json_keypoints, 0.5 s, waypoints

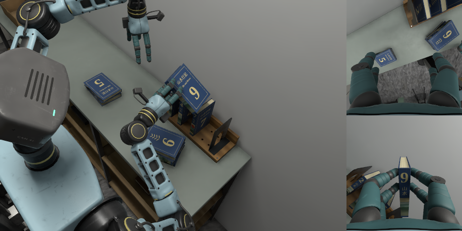R 508 62 1098, 97 24 6, 9 -56 82, 16, tips 18 -16 130, 19 17 130, -19 16 130, -19 -16 130. L 517 258 1139, 1 0 -100, -40 -92 0, 112, tips 19 66 131, 19 -66 131, -19 -66 131, -19 66 131. Base. Camera 34 -370 1748, 47 41 -78, 72 -69 7
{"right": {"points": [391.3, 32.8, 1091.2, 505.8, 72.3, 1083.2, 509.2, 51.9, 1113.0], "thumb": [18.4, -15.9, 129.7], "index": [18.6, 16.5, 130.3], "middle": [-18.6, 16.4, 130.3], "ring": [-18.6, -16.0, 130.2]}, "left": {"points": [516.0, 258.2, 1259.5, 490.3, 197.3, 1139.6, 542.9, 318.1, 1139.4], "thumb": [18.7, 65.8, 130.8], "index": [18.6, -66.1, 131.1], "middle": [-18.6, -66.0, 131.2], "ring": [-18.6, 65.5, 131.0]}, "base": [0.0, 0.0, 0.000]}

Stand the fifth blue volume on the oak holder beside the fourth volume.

{"right": {"points": [419.8, -44.9, 1100.2, 539.5, -31.4, 1101.2, 539.9, -52.5, 1104.1], "thumb": [18.4, -3.7, 125.1], "index": [18.6, -3.3, 121.4], "middle": [-18.6, -3.4, 121.4], "ring": [-18.6, 4.3, 120.9]}, "left": {"points": [457.7, 418.3, 1126.4, 492.5, 362.7, 1006.3, 421.7, 473.4, 1006.5], "index": [18.6, -66.1, 131.5], "middle": [-18.6, -66.2, 131.3], "ring": [-18.6, 65.6, 130.9]}, "base": [-0.1, 0.1, 0.000]}
